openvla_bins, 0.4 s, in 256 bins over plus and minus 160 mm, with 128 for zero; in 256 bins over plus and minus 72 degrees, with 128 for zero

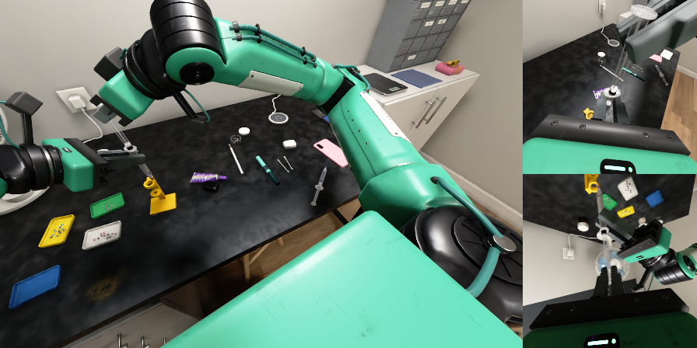R -262 -104 328, -85 25 47, -11 78 -61, 6. L -268 -35 410, 48 -17 86, 82 43 -37, 13. Base. Camera 506, 0 -67 -75

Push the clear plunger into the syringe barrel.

128 120 118 128 128 128 0 128 128 128 128 128 128 19 128 128 128
